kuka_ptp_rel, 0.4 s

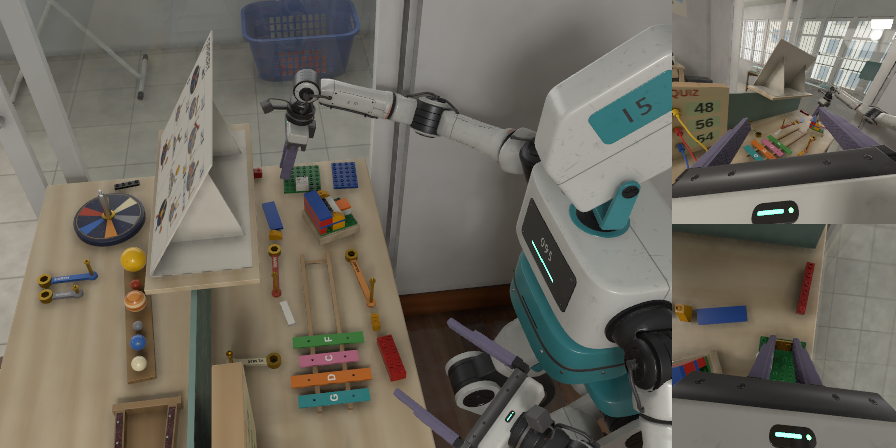R joints 68 58 -43 57 -115 92 -4, 566 -567 40, 25 -2 -97, -9 -100 0, 30. L joints 4 46 26 138 -79 58 4, 413 179 268, 58 -81 -7, -74 -56 38, 128. Torso joints 204. Base. Camera 650 701 1165, -12 -68 -72, -99 17 0

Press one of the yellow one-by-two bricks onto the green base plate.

R: PTP_REL {A1 -0.61, A2 0.06, A3 -0.03, A4 0.12, A5 0.15, A6 -0.58, A7 0.09}
R: GRIP(20.4)
